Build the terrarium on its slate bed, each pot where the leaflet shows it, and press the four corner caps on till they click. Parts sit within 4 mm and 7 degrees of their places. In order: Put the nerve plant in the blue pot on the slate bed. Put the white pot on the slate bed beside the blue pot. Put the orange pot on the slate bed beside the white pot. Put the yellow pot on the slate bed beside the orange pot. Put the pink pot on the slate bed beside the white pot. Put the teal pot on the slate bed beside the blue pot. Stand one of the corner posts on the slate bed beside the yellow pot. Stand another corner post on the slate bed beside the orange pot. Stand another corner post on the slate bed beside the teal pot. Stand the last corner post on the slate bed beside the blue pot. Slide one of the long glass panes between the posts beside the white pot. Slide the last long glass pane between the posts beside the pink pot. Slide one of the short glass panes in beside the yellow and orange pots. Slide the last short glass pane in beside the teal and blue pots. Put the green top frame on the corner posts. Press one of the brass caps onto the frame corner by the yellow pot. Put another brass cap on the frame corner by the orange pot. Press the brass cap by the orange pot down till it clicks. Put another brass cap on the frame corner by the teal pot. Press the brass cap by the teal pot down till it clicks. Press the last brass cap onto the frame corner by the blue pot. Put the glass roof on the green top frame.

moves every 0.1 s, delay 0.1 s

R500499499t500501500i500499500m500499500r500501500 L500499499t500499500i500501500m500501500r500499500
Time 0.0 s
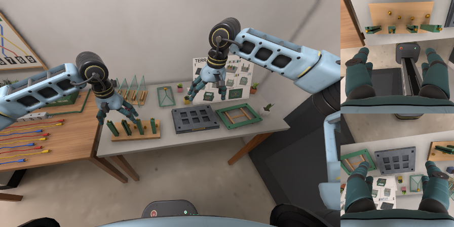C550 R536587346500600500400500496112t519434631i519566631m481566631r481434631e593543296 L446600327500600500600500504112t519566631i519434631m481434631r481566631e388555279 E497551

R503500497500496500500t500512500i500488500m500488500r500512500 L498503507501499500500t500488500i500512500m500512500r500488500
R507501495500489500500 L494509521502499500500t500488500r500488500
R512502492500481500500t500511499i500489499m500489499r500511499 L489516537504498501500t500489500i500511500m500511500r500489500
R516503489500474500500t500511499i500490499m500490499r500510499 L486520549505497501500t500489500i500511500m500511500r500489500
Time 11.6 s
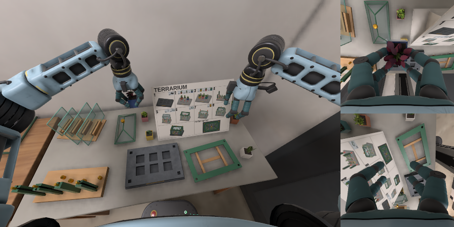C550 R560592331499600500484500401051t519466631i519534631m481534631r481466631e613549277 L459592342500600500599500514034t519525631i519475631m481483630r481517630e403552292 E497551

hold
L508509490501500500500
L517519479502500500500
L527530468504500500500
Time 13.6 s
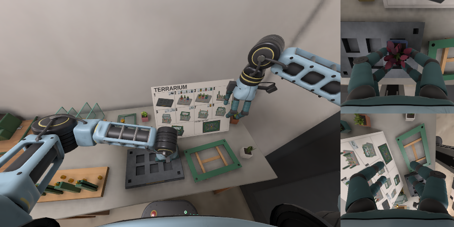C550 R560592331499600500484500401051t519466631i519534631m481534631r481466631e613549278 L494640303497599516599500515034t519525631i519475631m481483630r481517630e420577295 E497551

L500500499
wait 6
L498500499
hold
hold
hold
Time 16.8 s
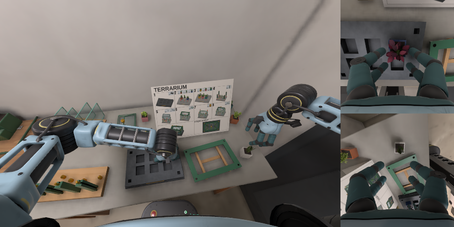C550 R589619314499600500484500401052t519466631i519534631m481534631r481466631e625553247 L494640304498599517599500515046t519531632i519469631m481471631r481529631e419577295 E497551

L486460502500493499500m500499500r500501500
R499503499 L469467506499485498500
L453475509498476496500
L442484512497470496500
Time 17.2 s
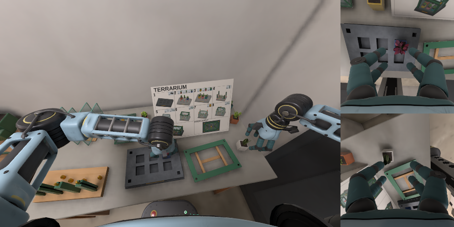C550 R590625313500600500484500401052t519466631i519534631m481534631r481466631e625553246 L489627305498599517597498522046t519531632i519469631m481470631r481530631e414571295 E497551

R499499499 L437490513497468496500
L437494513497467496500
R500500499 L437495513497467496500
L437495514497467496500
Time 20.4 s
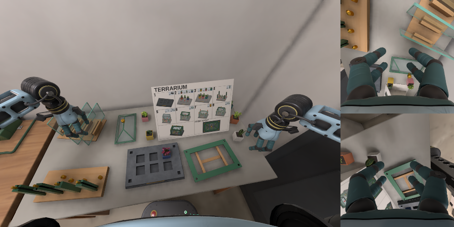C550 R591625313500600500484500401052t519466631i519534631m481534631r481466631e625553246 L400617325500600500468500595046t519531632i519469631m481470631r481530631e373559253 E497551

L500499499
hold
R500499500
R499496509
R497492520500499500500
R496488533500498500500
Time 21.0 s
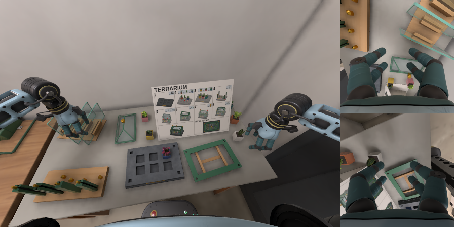C550 R591624315500600500484500401052t519466631i519534631m481534631r481466631e625553247 L400617326500600500468500595046t519531632i519469631m481470631r481530631e373559254 E497551

R495487542500497500500
R494491546500497500500
R494497544e487502540
R496506531501498499500
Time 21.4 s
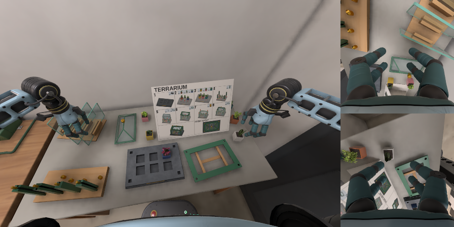C550 R589621329499600499488499401052t519466631i519534631m481534631r481466631e623555259 L400617325500600500468500595046t519531632i519469631m481470631r481530631e374559253 E497551

R498512516501499499500
R499511504
R500507499
hold
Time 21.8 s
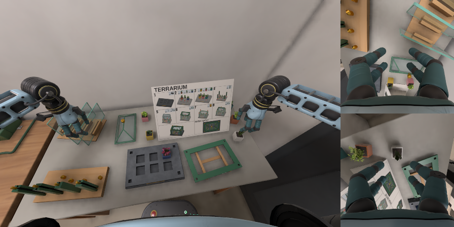C550 R588624335500600499489499401052t519466631i519534631m481534631r481466631e620556267 L400617325500600500468500595046t519531632i519469631m481470631r481530631e374559253 E497551

R500501499
hold
R500501500
hold
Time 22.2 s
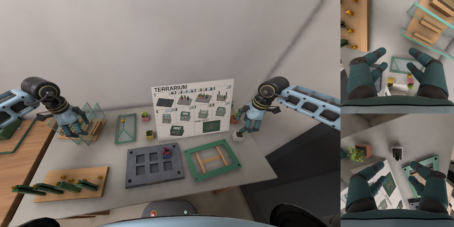C550 R588624335500600500489500401052t519466631i519534631m481534631r481466631e620556267 L400617325500600500468500595046t519531632i519469631m481470631r481530631e373559253 E497551

hold
hold
R500512498
R501525498
R501537498
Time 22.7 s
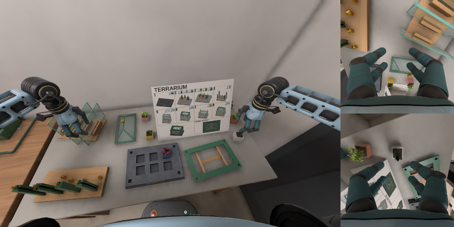C550 R588626336500600500489500401052t519466631i519534631m481534631r481466631e619556267 L400617325500600500468500595046t519531632i519469631m481470631r481530631e374559253 E497551

R501542499501500500500
R500543499
R500541499
R500533498
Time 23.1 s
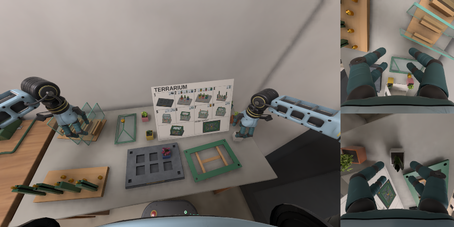C550 R588638336500600500489500401052t519466631i519534631m481534631r481466631e618560269 L400617325500600500468500595046t519531632i519469631m481470631r481530631e373559253 E497551

R500523498
R500512499
R500505499
hold
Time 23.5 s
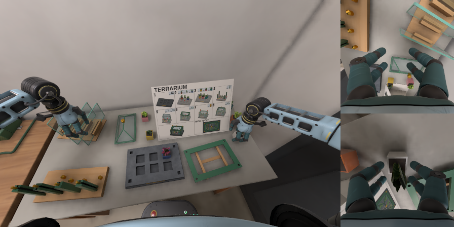C550 R588649335500600500489500401052t519466631i519534631m481534631r481466631e617563271 L400617325500600500468500595046t519531632i519469631m481470631r481530631e373559253 E497551

hold
hold
Rt500512500i500488500m500488500r500512500
Rt500508499i500488498m500488498r500512498
Rt500503500i500496500m500496500r500504500
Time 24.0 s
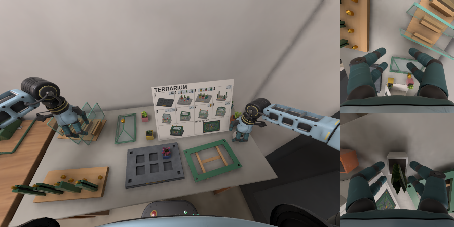C550 R588649335500600500489500401047t519469631i519532631m481532631r481468631e617563271 L400617325500600500468500595046t519531632i519469631m481470631r481530631e373559253 E497551

Rt500503500i500498500m500497500r500503500
Rt500514496i500480494m500482494r500519494
Rt500525491i500464484m500465484r500535484
Rt500528487i500457476m500462478r500538478
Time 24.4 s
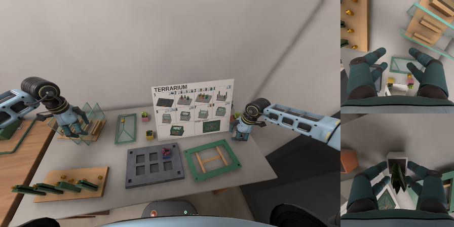C550 R588649335500600500489500401033t519475631i519525631m481521630r481480630e617563271 L400617325500600500468500595046t519531632i519469631m481470631r481530631e373559253 E497551

Rt500523490i500463481m500481489r500518489
R500498499t500518494i500469487m500492496r500508496
R500497499t500514496i500474490m500496499r500504499
R498490498t500511497i500478492m500499500r500501500
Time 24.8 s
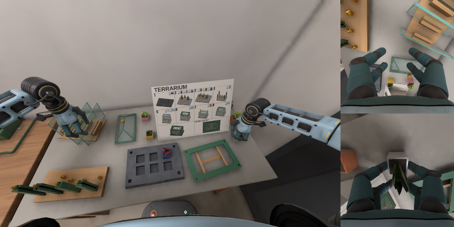C550 R588649335500600500489500401031t519477630i519525631m481506624r481495624e617563271 L400617325500600500468500595046t519531632i519469631m481470631r481530631e373559253 E497551

R495481498t500510498i500481494m500501501r500499501
R484472495500499500500t500509498i500483494m500503501r500497501
R468469490500498500500t500508498i500485495m500504501r500496501
R453470487500497500500t500507498i500487496m500505502r500495502
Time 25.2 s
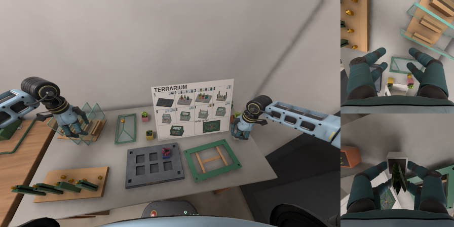C550 R586644335500600501489501401033t519476630i519524631m481508626r481492626e617561270 L400617325500600500468500595046t519531632i519469631m481470631r481530631e373559253 E497551

R444475484500496500500e492495515
R440479484499496500500t500508498i500486496m500501501r500499501
R439482483499496501500t500509498i500484495m500498499r500501499
R439483482499496501500t500510498r500502499
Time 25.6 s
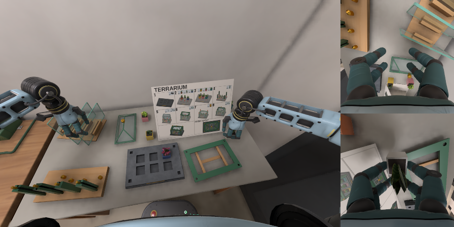C550 R569635331501600501493501400033t519475630i519524631m481512628r481488628e616560273 L400617325500600500468500595046t519531632i519469631m481470631r481530631e374559253 E497551

R439483482500496501500
R439482483500496500500t500509498
R439482483500496500500
R439483483499496500500i500486496m500501501r500499501e468500533
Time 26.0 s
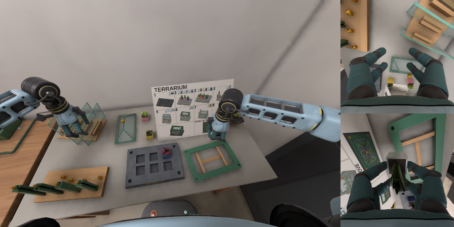C550 R547629325500600501498501400033t519475631i519524631m481510627r481490627e610560282 L400617325500600500468500595046t519531632i519469631m481470631r481530631e374559253 E497551

R439483482499495501500e463498533
R439483482500495501500t500508498m500502501r500498501e460497532
R440483482500496501500i500487496
R440483483500496501500t500507498m500502500r500498500
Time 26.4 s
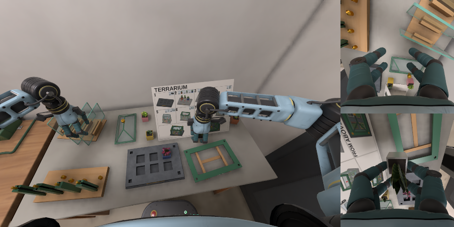C550 R526623319501600500503500400033t519475631i519524631m481511627r481489628e598560293 L400617325500600500468500595046t519531632i519469631m481470631r481530631e374559253 E497551

R440483483500496501500i500488496
R439483483500496501500i500487496
R439483482500496500500t500510498i500484495m500497499r500503499
R439486482500496501500t500512497i500482494m500494498r500506498
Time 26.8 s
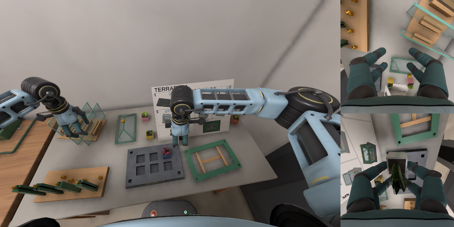C550 R505618314501600500508500400033t519475631i519524631m481513627r481487628e580559303 L400617325500600500468500595046t519531632i519469631m481470631r481530631e374559253 E497551

R440493482500496501500i500481494m500494498r500506498
R444508484500496501500t500514496i500479493m500494498r500506498
R452526486t500513497i500481494m500498500r500502500
R466543490501497501500t500511497i500483495m500501501r500499501
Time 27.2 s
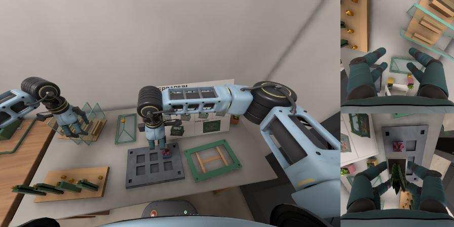C550 R483615308501600500513500401032t519476631i519524631m481507626r481493626e560559307 L400617325500600500468500595046t519531632i519469631m481470631r481530631e374559253 E497551

R480554494t500509498i500485496m500504502r500497502
R492554497t500507499i500487497m500506502r500495502
R499545498t500506499i500489498m500507502r500494502
R502531499t500506499i500491498m500506502r500494502
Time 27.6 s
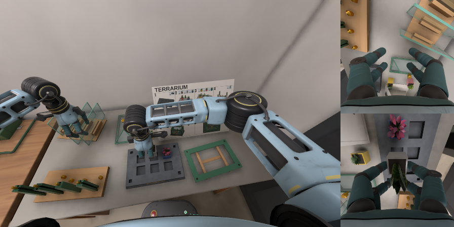C550 R473632305501600500515500401033t519475631i519525631m481510627r481490628e549567305 L400617325500600500468500595046t519531632i519469631m481470631r481530631e374559253 E497551

R503517500t500506499r500495501
R502507500
Ri500490498m500501500r500499500
Rt500507498i500489497m500499499r500502499
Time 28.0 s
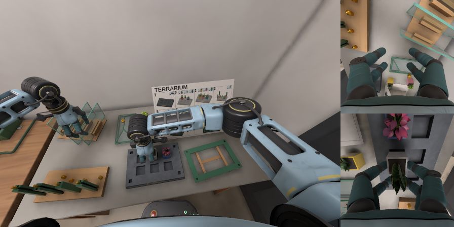C550 R473640305500600500515500401033t519475631i519525631m481515629r481485629e549570304 L400617325500600500468500595046t519531632i519469631m481470631r481530631e374559253 E497551

R501500499t500508498i500488497m500498499
R501500499r500503499
Ri500487496m500498499
Rm500498500
Rm500499500
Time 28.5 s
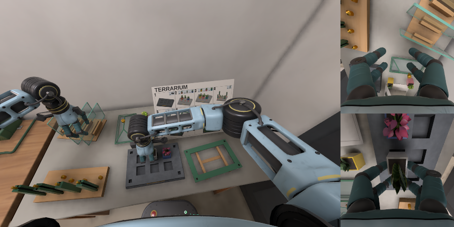C550 R473640305500600500515500401033t519476631i519525631m481514628r481486628e549571304 L400617325500600500468500595046t519531632i519469631m481470631r481530631e374559253 E497551

Ri500488497
hold
Rt500507498i500489497m500501500r500499500
Rm500502501r500498501
R502500499t500506499
Rt500507498m500501500r500499500
Ri500488497m500499500r500501500
R502499499
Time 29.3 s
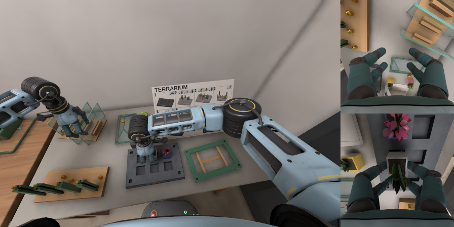C550 R474640305500600500515500401033t519475631i519525631m481514629r481486629e549571304 L400617325500600500468500595046t519531632i519469631m481470631r481530631e374559253 E497551

Rt500508498i500487496
Rm500499499r500501499
R501500499i500488497
R501504500499500499500t500507499
R502508500
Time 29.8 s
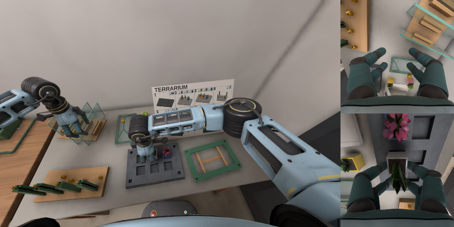C550 R474640305500600500515500401033t519475631i519525631m481513628r481487628e549571304 L400617325500600500468500595046t519531632i519469631m481470631r481530631e374559253 E497551

R502512500499500499500t500508498i500487496
R502513499
R501512499
R501510498
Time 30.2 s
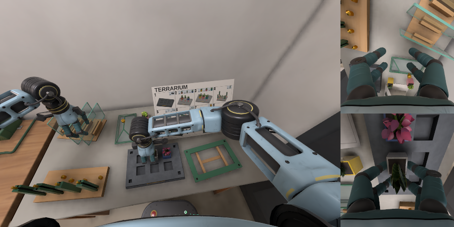C550 R474645306501600499515499401033t519475631i519525631m481513628r481487628e548572303 L400617325500600500468500595046t519531632i519469631m481470631r481530631e374559253 E497551

hold
R501502499
hold
hold
Rt500504499i500493498
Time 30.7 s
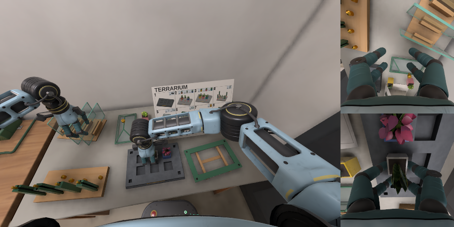C550 R474647306501600499515499401033t519476631i519525631m481513628r481487628e548574303 L400617325500600500468500595046t519531632i519469631m481470631r481530631e374559253 E497551

Rt500499500i500499500
Rt500498500i500502500m500502500r500498500
Rt500496500i500504500m500505500r500495500
Rt500493500i500506500m500512502r500488502
Rt500495500m500513502r500487502
Rt500498500i500502500m500511502r500489502
Rm500507502r500492502
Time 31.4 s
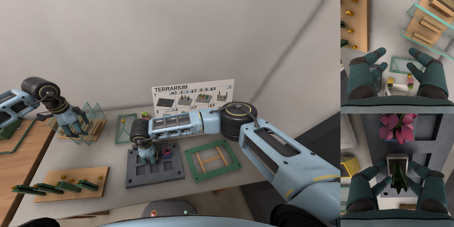C550 R474647306501600499515499401046t519469631i519531631m481522629r481478629e548574303 L400617325500600500468500595046t519531632i519469631m481470631r481530631e374559253 E497551

R501492499i500499500m500505501
R501479499
R501466499
R501459499r500499500
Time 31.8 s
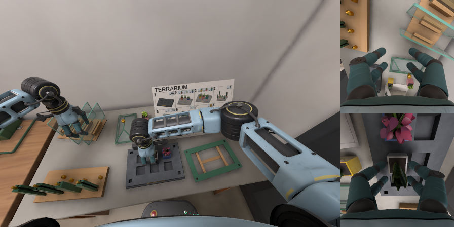C550 R474644306501600499515499401046t519469631i519531631m481529631r481471631e548573303 L400617325500600500468500595046t519531632i519469631m481470631r481530631e374559253 E497551

R501456499
R502455499
R511456504500505500500
R527458512501512501500
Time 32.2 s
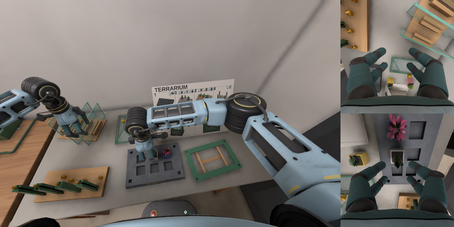C550 R474630306501600499515499401046t519469631i519531631m481530631r481470631e550566305 L400617325500600500468500595046t519531632i519469631m481470631r481530631e374559253 E497551

R544464521501519501500
R555472526501523502500
R560478529501526502500
R562483529501527502500
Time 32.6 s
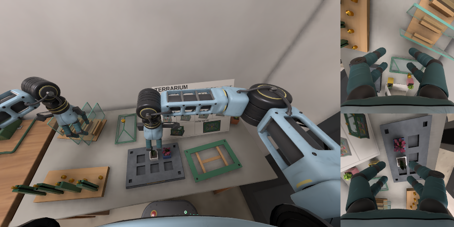C550 R486616312499600501497501400045t519469631i519531631m481530631r481470631e563560306 L400617325500600500468500595046t519531632i519469631m481470631r481530631e374559253 E497551

R562484530501528502500
R562484530501528502500
R562484530501527503500e550489479
R563485530501527503500e547492476
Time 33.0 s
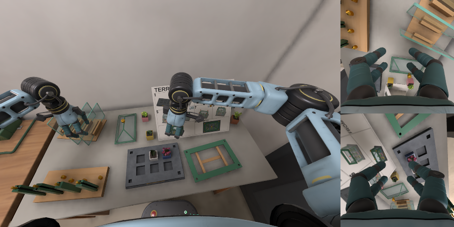C550 R507610322496600503465502406045t519469631i519531631m481530631r481470631e583558302 L400617325500600500468500595046t519531632i519469631m481470631r481530631e374559253 E497551

R563485530501527503500e542492475
R562484530500528503500
R562484529500528503500
R561484529500527504500
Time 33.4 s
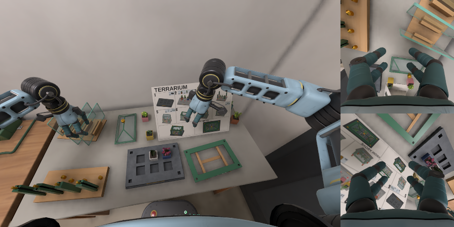C550 R525606332494600506440501420045t519469631i519531631m481530631r481470631e599555293 L400617325500600500468500595046t519531632i519469631m481470631r481530631e374559253 E497551

R562485529500527504500
R562485529500527504500
R562484530500527504500
R561484529500527504500
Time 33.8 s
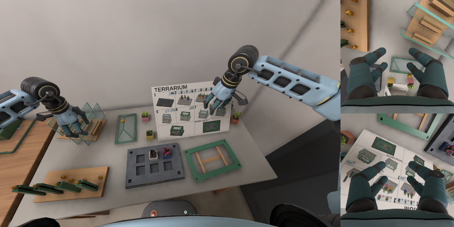C550 R547600342490599508417496444045t519469631i519531631m481530631r481470631e608553285 L400617325500600500468500595046t519531632i519469631m481470631r481530631e374559253 E497551

R561484529499527504500
R561484529499527504500
R561485530499527505500
R561488530500527505500
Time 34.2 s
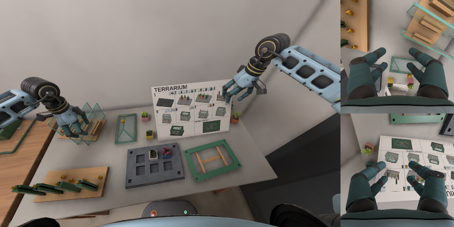C550 R571594354487599510403490478045t519469631i519531631m481530631r481470631e611552281 L400617325500600500468500595046t519531632i519469631m481470631r481530631e374559253 E497551

R559499529499526505500
R555514527499524504500
R544534521499520503500
R531551514500514502500
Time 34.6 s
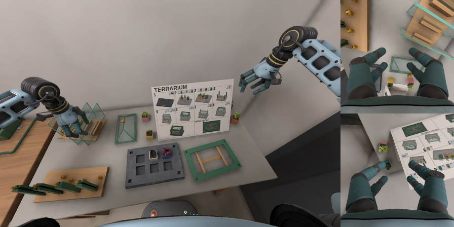C550 R589592364484598512402483506045t519469631i519531631m481530631r481470631e610552283 L400617325500600500468500595046t519531632i519469631m481470631r481530631e373559253 E497551

R517562508501508500500
R507567503e496519503
R501562500501501499500
R499552498
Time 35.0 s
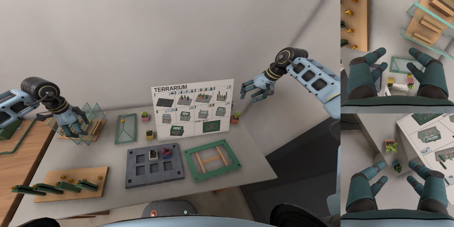C550 R600612369483598514404481522045t519469631i519531631m481530631r481470631e608558284 L400617325500600500468500595046t519531632i519469631m481470631r481530631e373559253 E497551

R498536498
R499520499
R499508499
hold
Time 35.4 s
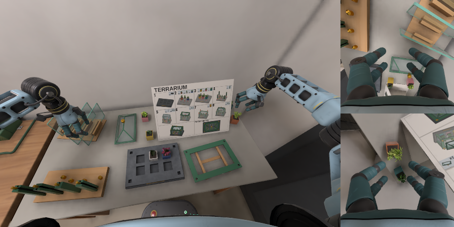C550 R600627369484598514404481522045t519469631i519531631m481530631r481470631e607563285 L400617325500600500468500595046t519531632i519469631m481470631r481530631e373559253 E497551

hold
R499500499
hold
hold
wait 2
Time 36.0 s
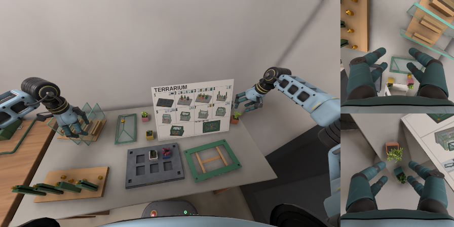C550 R600628369484598515404481522045t519469631i519531631m481530631r481470631e606563285 L400617325500600500468500595046t519531632i519469631m481470631r481530631e373559253 E497551

hold
R499500498
hold
R499499498
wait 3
R500510498t500497500i500503500m500504500r500496500
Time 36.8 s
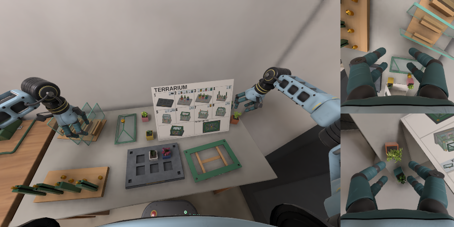C550 R599628369484598515404481522045t519469631i519531631m481530631r481470631e607563285 L400617325500600500468500595046t519531632i519469631m481470631r481530631e373559253 E497551

R500522497
R500533497i500503500r500497500
R499537498
R500537499
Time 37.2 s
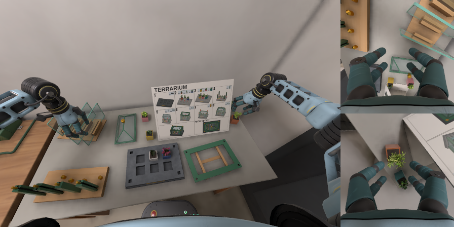C550 R599636369484598514404481522051t519466631i519533631m481534631r481466631e606565285 L400617325500600500468500595046t519531632i519469631m481470631r481530631e373559253 E497551

R500535499
R500527498
R500519498
R500509499
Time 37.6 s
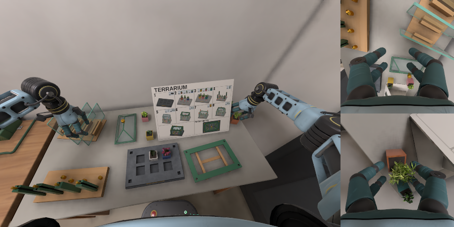C550 R599647368484598514404481522051t519466631i519534631m481534631r481466631e602571287 L400617325500600500468500595046t519531632i519469631m481470631r481530631e373559253 E497551

R500504498
hold
hold
R500499499
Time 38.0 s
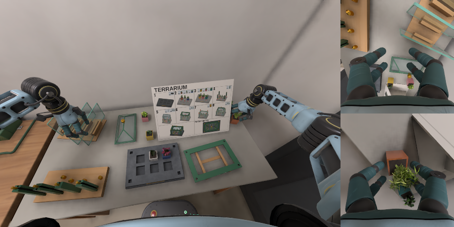C550 R599649368484598515404481522051t519466631i519534631m481534631r481466631e601572288 L400617325500600500468500595046t519531632i519469631m481470631r481530631e373559253 E497551

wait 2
Rt500506500i500494500m500494500r500506500
Rt500503500i500495500m500496500r500505500
Rt500513497i500480495m500480496r500520495
Rt500505500i500495500m500495500r500505500
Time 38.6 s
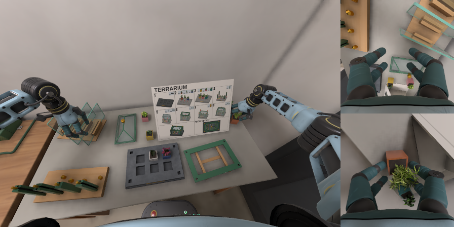C550 R599649369484598515404481522043t519470631i519529631m481530631r481471631e601572288 L400617325500600500468500595046t519531632i519469631m481470631r481530631e373559253 E497551

Rt500504501i500500501m500496501r500504501
Rt500507499i500488497m500492498r500508498
Rt500518494i500469487m500473489r500527489
Rt500527488i500457476m500463479r500537478
